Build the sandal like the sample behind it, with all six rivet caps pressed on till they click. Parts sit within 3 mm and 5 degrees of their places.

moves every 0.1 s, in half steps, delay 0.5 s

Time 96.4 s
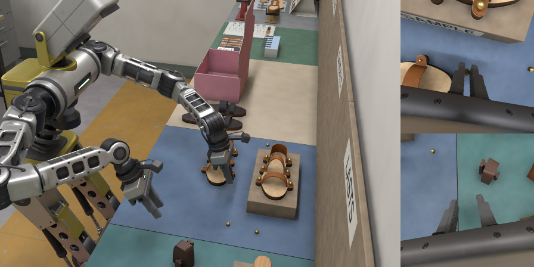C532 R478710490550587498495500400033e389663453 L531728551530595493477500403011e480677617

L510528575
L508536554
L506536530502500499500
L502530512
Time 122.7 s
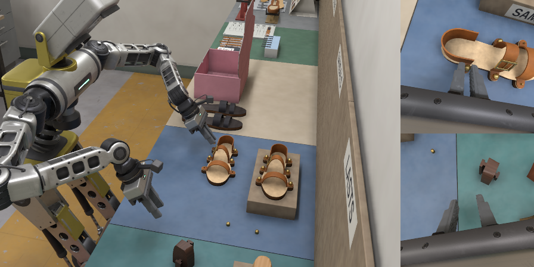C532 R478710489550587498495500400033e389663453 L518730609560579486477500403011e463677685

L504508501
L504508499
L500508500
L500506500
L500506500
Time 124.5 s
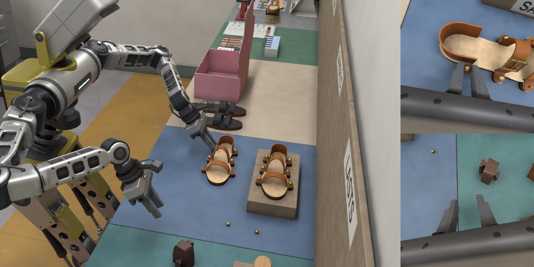C532 R478710489550587498495500400033e389663453 L519735609560579487478500402021e464678683

L499490498512500555500
L497496499508500544481
L497498499
L497500499502500506500
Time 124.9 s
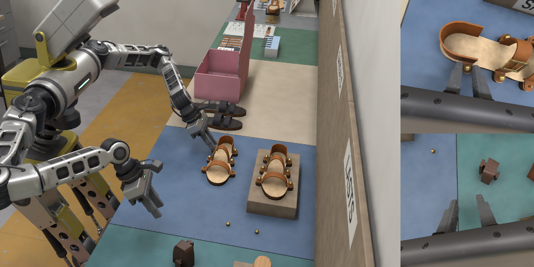C532 R478710490550587498495500400033e389663453 L519735609554583488479500402019e464678683

hold
L500504500500500500500
L501510502
L501518502
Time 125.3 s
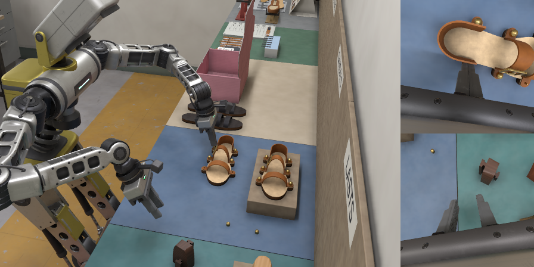C532 R478710489550587498495500400033e389663453 L519733609524597495478500402000e471674675

L500522500
L500530500
L501534502
L501536502
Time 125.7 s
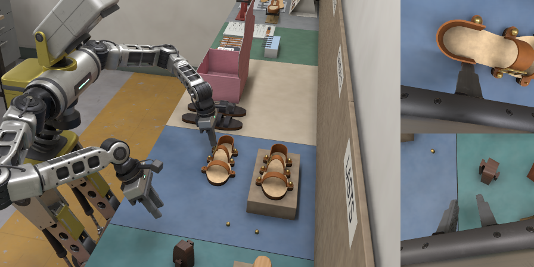C532 R478710489550587498495500400033e389663453 L519734609523597495478500402000e471674675

hold
hold
R519498506500502500500 L501516502
R539494514 L501494502
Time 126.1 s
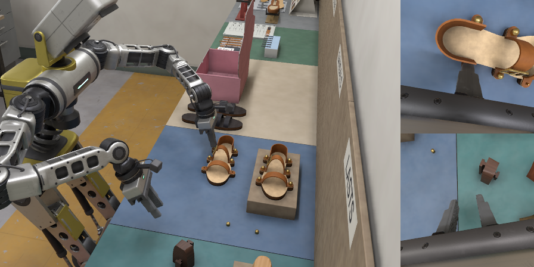C532 R477710490550587498495500400033e389663453 L519735609524597495478500402000e471675675

R559492524501504502500 L501468504500502500500
R569492530501506502500 L501440508497504492533
R582498536498508501500 L498426524497506491500
R589506538498508501500e600508534 L497422541496508489500e470460550
R591516539501508502500 L495430561496510487500
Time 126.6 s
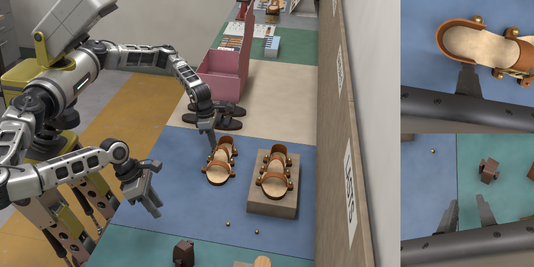C532 R478710490550587498495500400033e390663453 L519735609524597495478500402000e471675675

R589524538500508500500 L491440575496510487500
R585536539500508500500 L490456584496508487500
R582544536500508500500 L488468589496508487500
R572556531500508500500 L488482590496508489500
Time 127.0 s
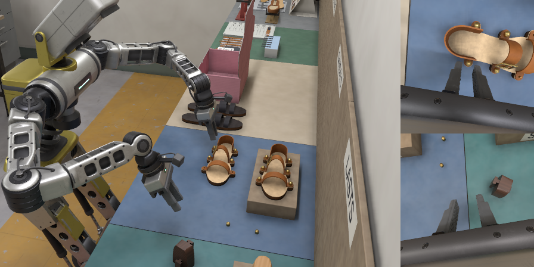C532 R493709496549587495491500400033e408667457 L519724611527596493476500403033e469671679

R559564525500506500500 L489492586496508489500
R543564515500506500500 L491502573497508491500
R527558510500504500500 L493506559497506492500
R512548504500504500500 L494508544498504494500
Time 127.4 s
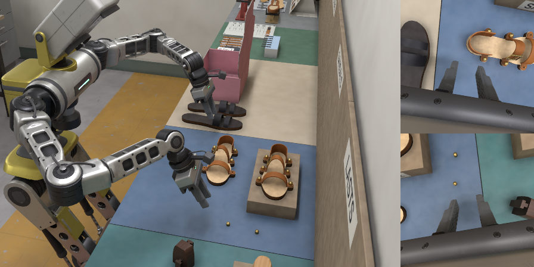C532 R512714505547588493485500401033e428670467 L517711627536592488469500405033e457664693

R504534501 L496508531499502496500
R502518499 L499506515
hold
hold
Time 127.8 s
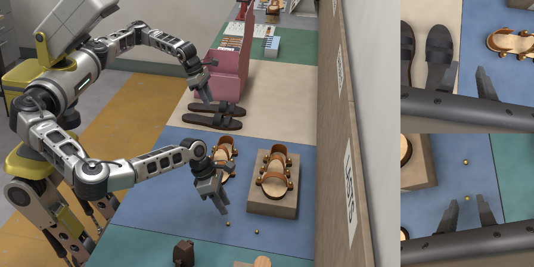C532 R526726510546588490480500402033e439675478 L515708645543588483463500407033e439661704

hold
R499510498
R499522496
R499524498
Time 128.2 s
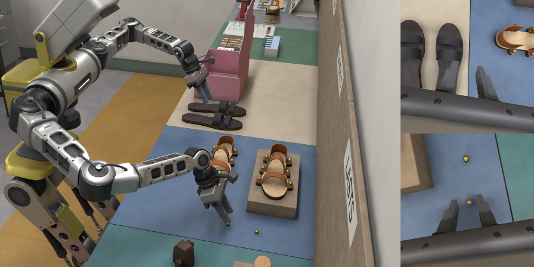C532 R527734511546588490478500402033e440678481 L514710652546587481461500408033e432659707

R500518500
R500514500
R500512500
hold
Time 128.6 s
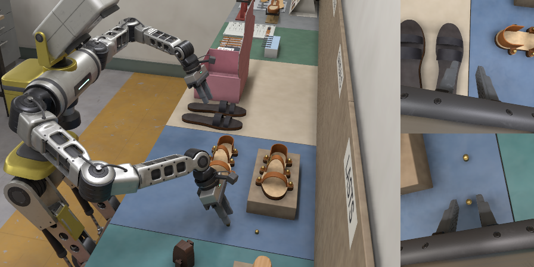C532 R527735511546588490478500402033e440679481 L514710652545587481462500408033e432659707

hold
R500500500500500500467
hold
hold
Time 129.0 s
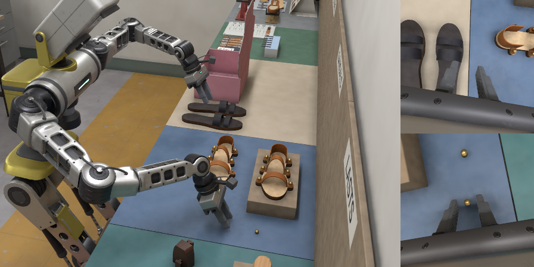C532 R527739510546588490478500402033e440681481 L514710652545587481462500408033e432659707

hold
hold
hold
R497482505
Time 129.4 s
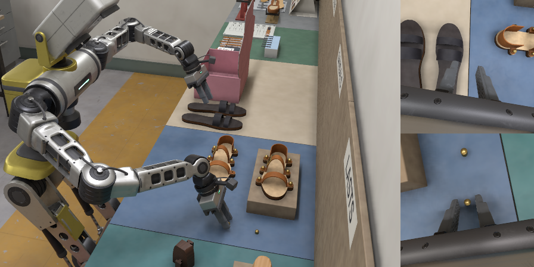C532 R527740511546588490478500402014e440681481 L514710652545587481462500408033e432659707

R495464516
R488456546
R479460577
R475466595e526486527
R474474604
R471482607
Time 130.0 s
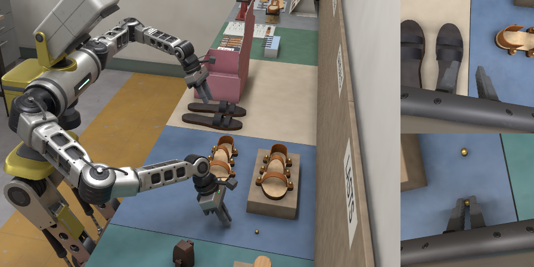C532 R527738511546588490478500402011e440681481 L514710652545587481462500408033e432659707

R469488609
R471492609
R471496609
R471502607
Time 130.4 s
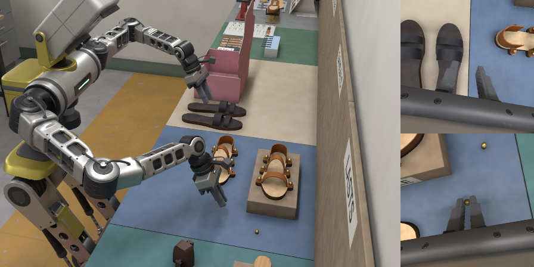C532 R524730523546588490478500402011e443678484 L514710652545587481462500408033e432659707

R471506603
R476512591
R482516572
R487520549
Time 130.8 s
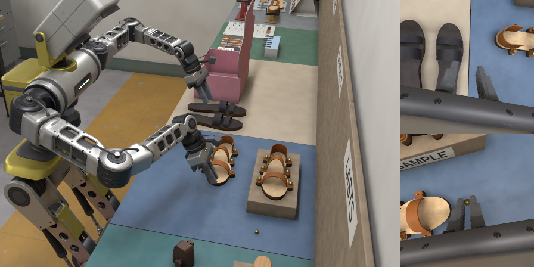C532 R517727549546588489478500402011e450678496 L514710652545587481462500408033e432659707

R492520528
R497514511
hold
R500500500
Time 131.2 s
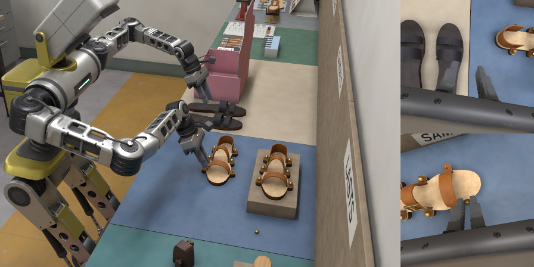C532 R511728570546588489478500402011e455680511 L514710652545587481462500408033e432659707

hold
hold
R503502501500502500500
R504506501
